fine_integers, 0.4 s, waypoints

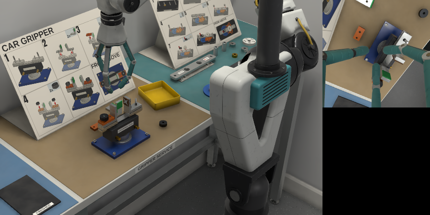R 456 74 165, 0 1 -100, -100 1 0, 30, tips 0 -22 199, 18 10 199, -19 11 200. Camera -554 968 976, 56 -62 -55, -73 -69 2
45577,7377,16497,-22055,22272,23,2995,0,-2155,19927,1830,1026,19899,-1876,1071,19995

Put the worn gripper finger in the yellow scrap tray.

40816,6287,14898,-16096,26980,25,2974,0,-2098,19924,1777,1107,19914,-1880,1054,19920
